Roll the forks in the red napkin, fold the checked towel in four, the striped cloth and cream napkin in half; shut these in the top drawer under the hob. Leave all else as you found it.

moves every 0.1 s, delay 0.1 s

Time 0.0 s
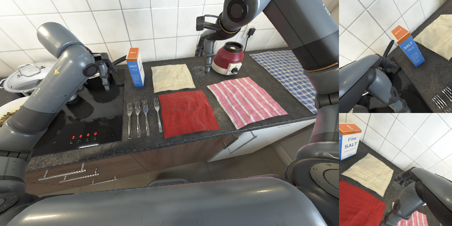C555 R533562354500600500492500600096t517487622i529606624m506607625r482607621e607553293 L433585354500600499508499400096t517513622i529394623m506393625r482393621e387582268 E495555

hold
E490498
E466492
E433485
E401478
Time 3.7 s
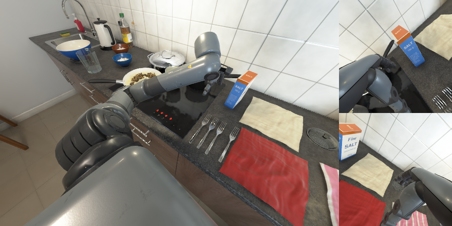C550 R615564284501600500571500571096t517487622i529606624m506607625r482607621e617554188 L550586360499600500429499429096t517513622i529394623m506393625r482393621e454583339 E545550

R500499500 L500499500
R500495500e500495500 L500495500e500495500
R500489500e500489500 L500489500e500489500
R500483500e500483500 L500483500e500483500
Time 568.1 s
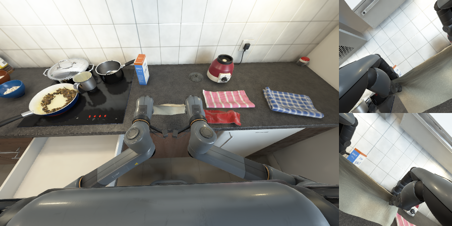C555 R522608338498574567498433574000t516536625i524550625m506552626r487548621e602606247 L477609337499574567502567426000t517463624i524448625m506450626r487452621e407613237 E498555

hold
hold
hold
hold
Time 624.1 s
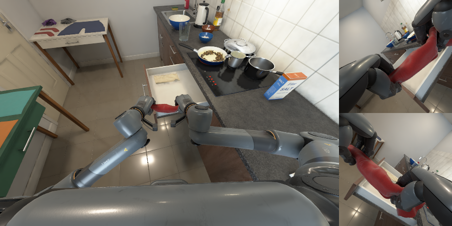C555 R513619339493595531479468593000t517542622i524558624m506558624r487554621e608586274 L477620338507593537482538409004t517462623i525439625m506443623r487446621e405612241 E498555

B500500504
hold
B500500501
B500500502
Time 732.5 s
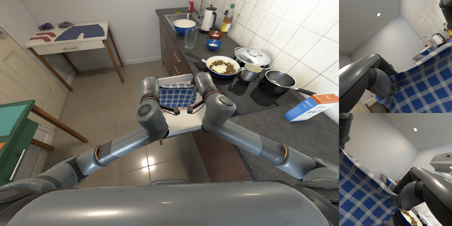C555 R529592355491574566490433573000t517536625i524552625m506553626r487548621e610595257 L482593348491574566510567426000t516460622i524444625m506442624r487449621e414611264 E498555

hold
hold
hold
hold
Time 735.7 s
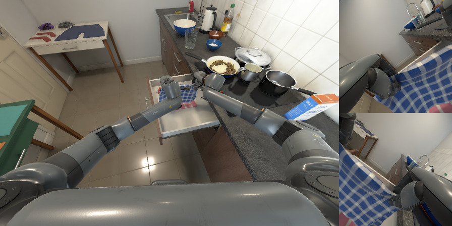C555 R543629399492594533478466591000t517536625i524552625m506553626r487548621e599586285 L497630388492594533523534409000t516460622i524444625m506443624r487449621e439601289 E498555

hold
L500500500
hold
hold
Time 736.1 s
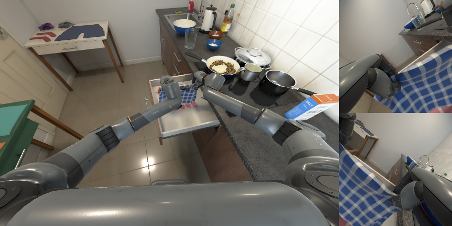C555 R543629399492594533478466591000t517536625i524552625m506553626r487548621e599586285 L497630388492594533523534409000t516460622i524444625m506443624r487449621e439601289 E498555

hold
hold
hold
hold
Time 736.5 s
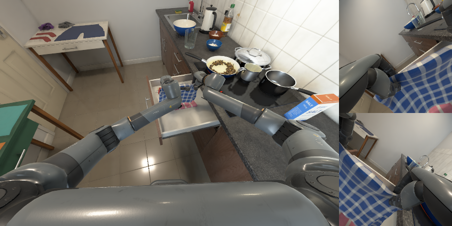C555 R543629399492594533478466591000t517536625i524552625m506553626r487548621e599586285 L497630388492594533523534409000t516460622i524444625m506443624r487449621e439601289 E498555

hold
hold
hold
hold
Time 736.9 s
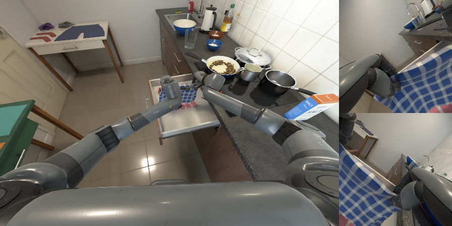C555 R543629399492594533478466591000t517536625i524552625m506553626r487548621e599586285 L497630388492594533523534409000t516460622i524444625m506443624r487449621e439601289 E498555

hold
hold
hold
hold
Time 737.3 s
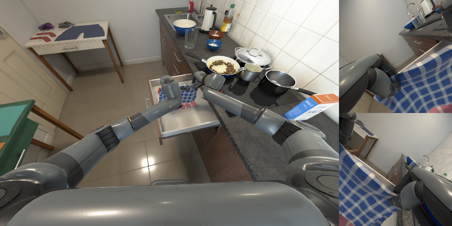C555 R543629399492594533478466591000t517536625i524552625m506553626r487548621e599586285 L497630388492594533523534409000t516460622i524444625m506443624r487449621e439601289 E498555

R499510503 L499510503
R498520505 L499520505
R499525501499500500500 L499525501499501500500
R502525495498500499500 L501525495498501500500
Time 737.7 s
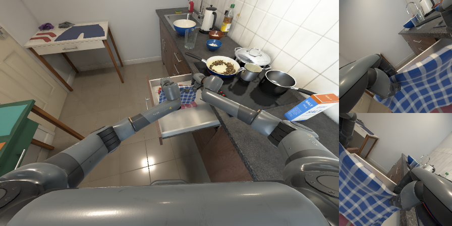C555 R542635401492594533478466591000t517536625i524552625m506553626r487548621e597588285 L496636389492594533523534409000t516460622i524444625m506443624r487449621e440601289 E498555

R503524489498500499500 L503525489498500499500
R503523485498500500500 L503524486498500499500
R503523484498500500500 L504523485497500499500
R503523485497500499500 L503522485497500500500e500505494
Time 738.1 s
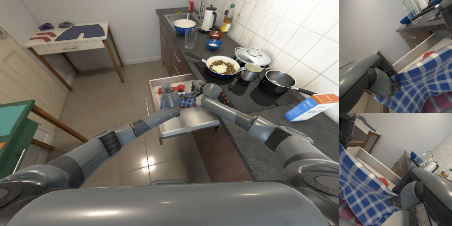C555 R544646396493595530477469592000t517536625i524552625m506553626r487548621e596592283 L498647385493595530522531408000t516460622i524444625m506443624r487449621e441604286 E498555

R503522485496500499500 L503522485496500500500e499504494
R504521484497500499500 L503522485496500499500
R504520483497500499500 L504520484497500499500
R504519483496500499500e504502493 L504519482497500499500
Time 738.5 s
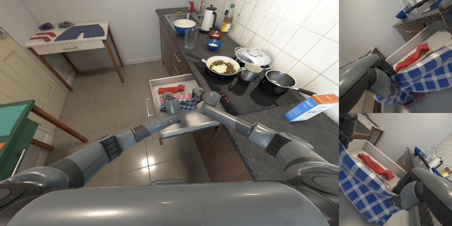C555 R545656389494597525477474594000t517536625i524552625m506553626r487548621e597595278 L499656378494597525523526406000t516460622i524444625m506443624r487449621e441607282 E498555

R504518483496500499500e505500493 L504518483496500499500
R504516484497500499500e505502492 L503518484496500499500
R504516484497500499500e504503492 L503516484497500499500
R504515484496500499500 L504515484497500499500
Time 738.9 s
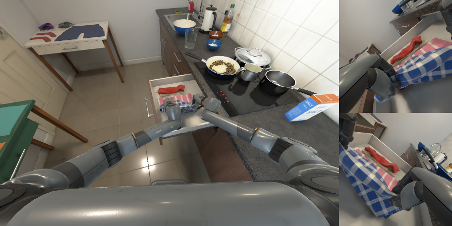C555 R547663381495598520477479595000t517536625i524552625m506553626r487548621e598596275 L501664370495598520523521405000t516460622i524444625m506443624r487449621e441610278 E498555

R504513484497500500500 L504514484497500499500
R504513484497500500500 L504513484496500499500
R504513484497500499500 L504513484496500500500
R504513484496500499500 L504512485497500500500
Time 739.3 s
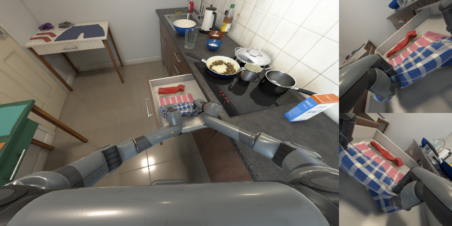C555 R549669374496599516476484596000t517536625i524552625m506553626r487548621e600598271 L503670363497599515523515404000t516460622i524444625m506443624r487449621e441612275 E498555

R504512485496500499500 L503512485497500499500
R504510485497500499500 L504510485497500499500
R504509484497500499500 L504509484497500499500
R503508485497500499500 L503508485497500499500
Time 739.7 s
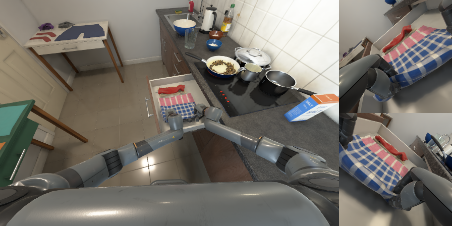C555 R550675367498599511476489597000t517536625i524552625m506553626r487548621e602598268 L504675356497599511524511403000t516460622i524444625m506443624r487449621e442614271 E498555

R502505491 L502505491
hold
hold
hold
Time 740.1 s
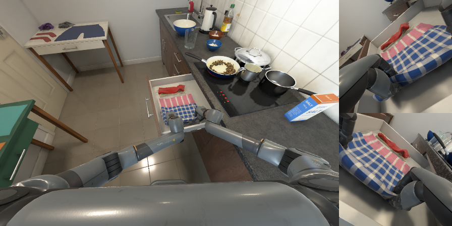C555 R551676364498600509476491597000t517536625i524552625m506553626r487548621e603598266 L505677353498600509524509403000t516460622i524444625m506443624r487449621e442615269 E498555

hold
R500499498498500500500m500490495 L500499499498500500500t504478491i499515494
R500499497497500499500t503525491i499486495m500493496r500501500 L500499498497500499500t503484494i499511496m500505498r500498500e498498503
R501499497497500499500t501509496i500499499m500501498r499508500 L501499497497500499500t501497499i500502499m500500499r499493500
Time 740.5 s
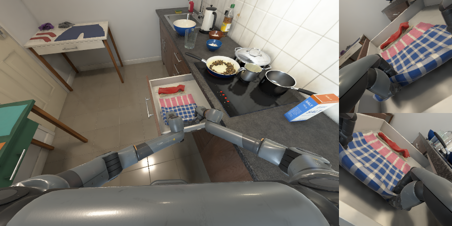C555 R551676364498600507476493597000t517536625i524552625m506553626r487548621e603598266 L505677353498600507524507403000t516460622i524444625m506443624r487449621e442615269 E498555

R501499497496500499500t500505499i500504501m500501499r499506500 L500500497496500499500t501504501i500497500m500498501r499492500
R500499497496500499500t500498499i501507499m500507499r499508500 L500499497496500499500t501511501i501491500m500493501r499492499
R500498498496500499500t500502499i501506499m500502500r500502500 L501498498496500499500t501508501i500495500m500497501r500496500
R501498498496500499500t500496499i501511497m500507499r499506500 L501498498496500499500t500509501i501493500m500494500r499493500
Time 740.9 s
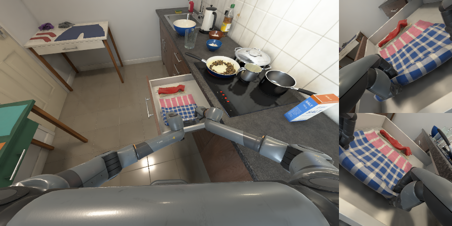C555 R551676362500600501476499597005t516536624i524556626m506557625r487556621e604596268 L505677351500600501524501403011t517467623i525439625m506438625r486441621e442615270 E498555

R501498499497500499500t500499500i500504499m500501500r500502500 L500498498497500499500t500502500i500498500m500499500r500496500
R500498498497500499500t500494500i501506500m500506500r499507500 L500498498497500499500t500506500i501494500m500494500r499492500
R500497498496500499500i500501501m500503500 L500497498497500500500t500501500i500499500m500498500r500498500
R500496499496500499500t500491500i501507501m500508500r499510500 L501496499497500500500t500506500i501494500m500493500r499494500
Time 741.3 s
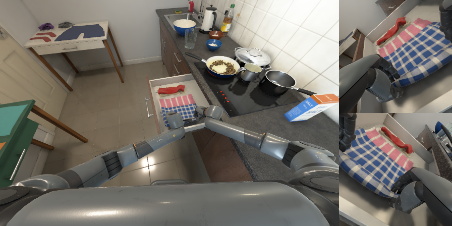C555 R552675361501600496476504597014t516532624i525563624m506562625r486562621e605593270 L506676350501600496524496403022t517473624i525434625m506434625r486433621e442615270 E498555

R500496499497500500500t500497500i500501500m500502500r500503500 L501497499496500499500t500501500i500499500m500498500r500499500
R501496498497500500500t500494500i501506500m500506500r499506500e503492506 L500496498496500499500t500507500i501493500m500494500r499493500
R501495498497500499500t500498500i500501500m500502500r500501500 L500495498497500499500t500502500i500499500m500499500r500498500
R500494498498500499500t500493500i501507500m500507500r499507500 L500494498t500507500i501494500m500494500r499494500
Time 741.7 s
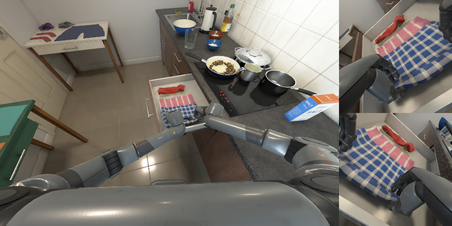C555 R552673360502600491477509597026t516526624i525568625m506568625r485569621e605591272 L506674349502600491524491403032t517477624i526429625m506429625r485429621e442615270 E498555

R500493497t500498500i500502500m500502500r500502500 L501493497499500500500t500501500i500499500m500499500r500499500
R501491497499500500500t500493500i501506500m500506500r499506500 L501491496499500500500t500506500i501494500m500494500r499494500
R501490496t500498500i500501500m500501500r500501500 L501490496499500500500t500501500i500499500m500499500r500499500
R501488498499500500500t500493500i501507500m500507500r499506500 L500489498499500500500t500506500i501494500m500494500r499494500e496498503
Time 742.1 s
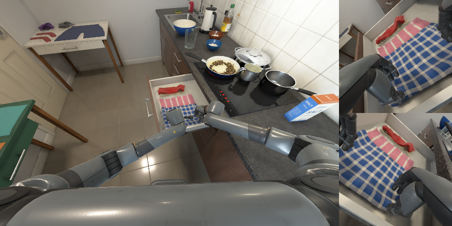C555 R552670359502599489477511597037t516520624i526573625m506573625r485574621e607588273 L506671348503599489524489403041t517482624i526425625m506424625r485424621e442615270 E498555

R500487498t500498500i500502500m500502500r500501500 L500487499t500501500i500499500m500499500r500499500e494496506
R500485500501500500500t501494500i501506500m500507500r499506500 L500485499501500500500t500506500i501494500m500494500r499494500e494497504
R500484500503500500500t501498500i500501500m500501500r500502500 L500484499503500501500t500502500i500499500m500499500r500499500
R501482499503500501500t500493500i501506500m500506500r499507500 L501481499504500501500t500506500i501494500m500494500r499494500
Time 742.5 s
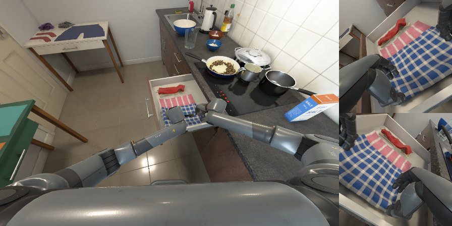C555 R552664359502599490477510597047t517515624i526578625m506579625r485578621e609585272 L506665347503599490524490403049t517486624i527420625m506420625r484420621e440614272 E498555

R501479499503500501500t500498500i500502500m500501500r500502500 L500479499503500501500t500502500i500499500m500499500r500499500e493497506
R500477501504500501500t500494500i501507500m500506500r499506500 L499477501503500501500t500505500i500495500m500495500r500495500e493495508
R499478501504500501500 L499478502503500501500e496497505
R500486501t500496500m500504500 L500486501
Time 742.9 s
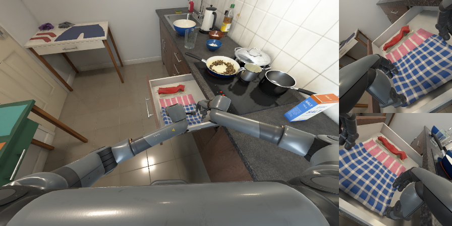C555 R552655359501600496476504597057t517510624i527584625m506583625r484584621e613582270 L506656348501600495524495403057t517490624i527416625m506416625r484416621e437613273 E498555

R500495500i500501500 L500495500501500500500
hold
hold
hold
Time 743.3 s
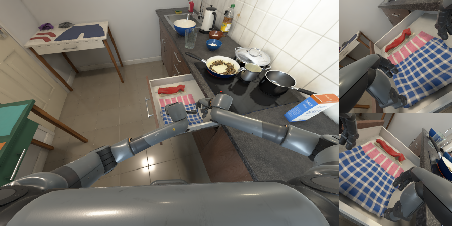C555 R552652359501600497476503597062t517508624i527586625m506586625r484586621e614580269 L506653348501600497524497403061t517492624i527415625m506414625r484414621e437612274 E498555

hold
R496478500501503500500 L494481500503502501500t500495500i500504500m500505500r500505500
R494456501502506500500t500501500 L489462501507504502500t500492500i499507500m500508500r501508500
R493449500502507500500i500499500m500499500 L486455501508505502500t500499500i500501500m500501500r501506500
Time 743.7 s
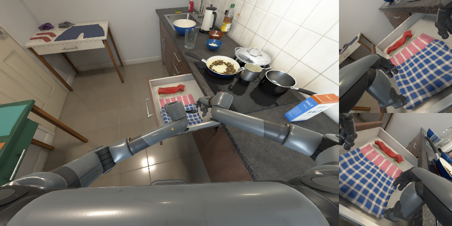C555 R551646359500600498479502598062t517508624i527586625m506586625r484586621e614579269 L504648348500600500522500402056t517490624i527417625m506417625r484417621e435612274 E498555

R493455499502506500500e505483504 L483458500507504501500t500492499i500504500m500503499r500505500e480494503
R494463499502504500500 L471472496507503501500t500499500m500503500r500502500e469495494
R496471499501503500500 L457487492506503501500t500494500i499508500m500509500r500505500
R497474497501502500500 L449494489505503501500i499507500m500507500r500505500
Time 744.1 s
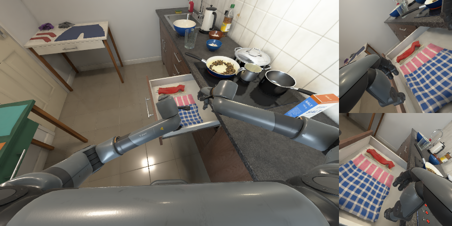C555 R549628359500600501487499599060t517508624i527585625m506585625r484586621e616573270 L494633348498599512516512402046t517484624i526421625m506422625r485423621e426610273 E498555

R496475495502502500500 L448495489505503501500t500494500i499507500m500506500r500505500
R497476495502502500500 L449495489505503501500t500491500i499506500m500506500r500505500e453488467
R499477495501502500500 L449495489505502501500t500494500i499506500m500506500r500505500e454483465
R498478495501502501500 L449495489506502500500t500496500i499506500m500506500r500505500e457479462
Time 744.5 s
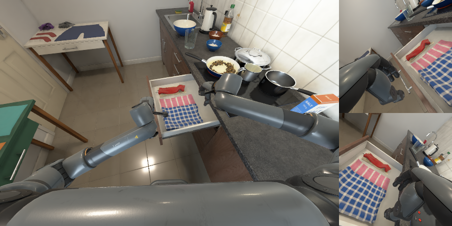C555 R548617357500600504490496599060t517508624i527585625m506585625r484586621e618569270 L471630343498598519511520403030t517477624i526430625m506430625r485429621e406608260 E498555

R498479495502502500500 L449495490506502500500t500496500i499506500m500506500r500505500e459475459
R498481494502502500500 L449495489505502501500t500495500i499506500m500506500r500505500
R498483493501502500500 L449495489505502501500t500493500i499506500m500506500r500506500
R499485492501502500500 L449494489506503501500i500505500m500505500r500506500
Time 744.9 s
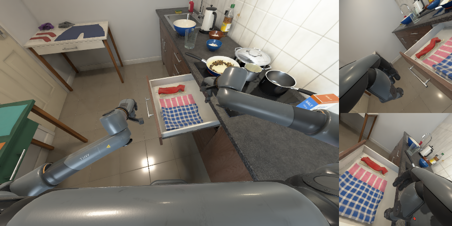C555 R547608355500600506493494600060t517508624i527585625m506585625r484586621e620565270 L449628339499596528508528404017t517472624i525438625m506438625r486435621e388596242 E498555

R500487492502502500500 L449494489506503501500t500495500i499506500m500506500r501506500e476456457
R501489491502502500500 L450495489505502501500t500495500i499507500m500506500r501506500
R500491491501502500500 L454495490505502501500t500495500i499507500m500506500r501506500
R500495495 L471497494t500494499m500505499r501506500
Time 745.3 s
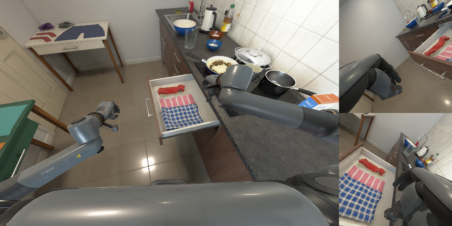C555 R547603351500600509497491600060t517508624i527585625m506585625r484586621e621562268 L427625335499593536503536407004t517465624i524445626m506445625r487443621e377578224 E498555

Lt500494500i500503499r500505500
Lt500495500
Lt501493498i500505498m500503499
L500500500t502484494i499510496m500505498
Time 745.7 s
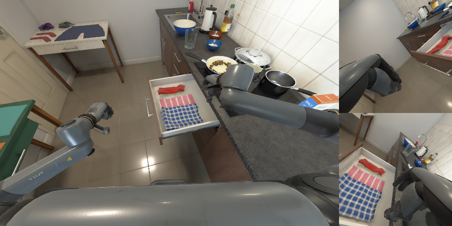C555 R547602350500600509497491600060t517508624i527585625m506585625r484586621e621561267 L422625334499593537503537407000t517460624i524448625m506449624r487448621e376574218 E498555

Lt501491496i499507497m500503499
Lt500498499i500503499m500501500
Lt501499499m500500499
Li500502499m500500499 B500500498
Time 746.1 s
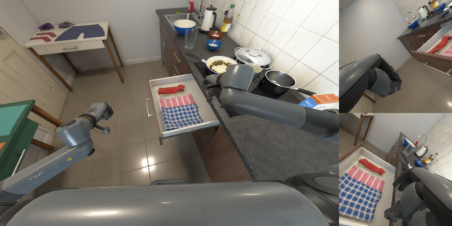C555 R547602350500600509497491600060t517508624i527585625m506585625r484586621e621561268 L422625334499593537503537407000t516459623i524448625m506450624r487449621e376574218 E498555

R500500500 Lm500501500 B500500490
Lt500498499m500500501 B500500479
R501500499 L501499500 B500500466
B500500456
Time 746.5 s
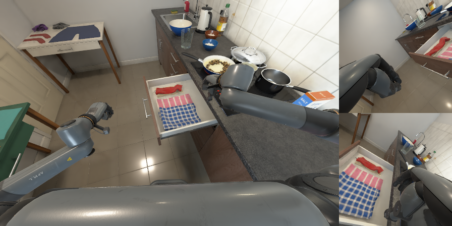C555 R547602350500600509497492600060t517508624i527585625m506585625r484586621e621561269 L422625334499593537503537407000t517460623i524448625m506450624r487449621e377574216 E498555

L502500500500501500500 B500500448
B500500441
R501500500 L500500500t501497499i500503499 B500500434
B500500428
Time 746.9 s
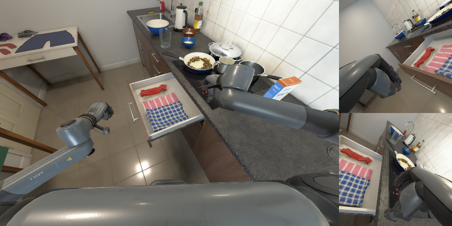C555 R547602350500600508497492600060t517508624i527585625m506585625r484586621e620561270 L422625334499593537502537407000t516460623i524448625m506450625r487449621e376574215 E498555

R501500499 B500500424
L501500500t501497500 B500500421
B500500420
B500500421
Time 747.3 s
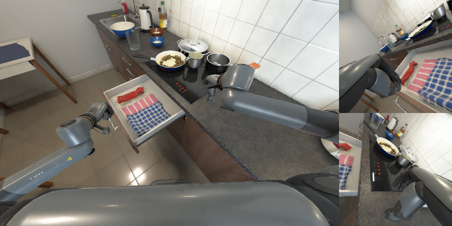C555 R547602350500600509497491600060t517508624i527585625m506585625r484586621e620561270 L422625334499593537502537407000t517460623i524449625m506450625r487449621e376574214 E498555

B500500424
B500500427
Lt500498499i500502499 B500500433
B500500440
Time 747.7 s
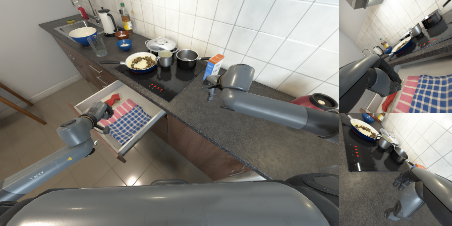C555 R547602350500600509497491600060t517508624i527585625m506585625r484586621e620561270 L422625334499593537502537407000t517460623i524448625m506450625r487449621e376574215 E498555

B500500448
B500500457
R499499500 Lt501497499i500503499 B500500467
B500500477
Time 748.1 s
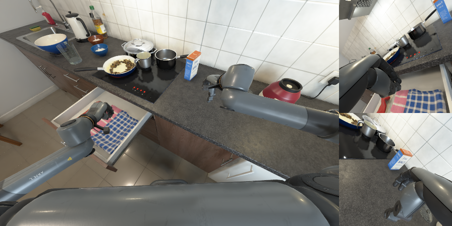C555 R547602350500600509497491600060t517508624i527585625m506585625r484586621e621561268 L422625334499593537502537407000t516460623i524448624m506450625r487449621e376574217 E498555

R498500500 L499500499 B500500488
R498500501 L498500499
hold
hold
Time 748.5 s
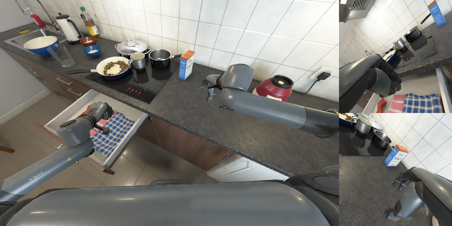C555 R546602350500600509497491600060t517508624i527585625m506585625r484586621e621561267 L422625334499593537502537407000t517459623i524448624m506450625r487449621e376574218 E498555

hold
Lt500498499
hold
hold
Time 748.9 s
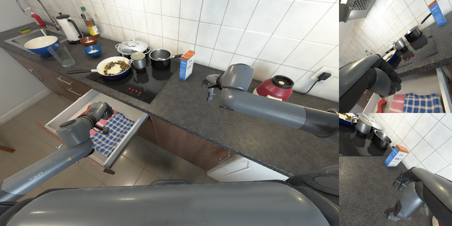C555 R546602350500600509497491600060t517508624i527585625m506585625r484586621e621561267 L422625334499593537502537407000t517460623i524448624m506450625r487449621e376574218 E498555

L490503483503500500500
L481506466506500500500
L477508458507500500500t501497500
L477508459507500500500
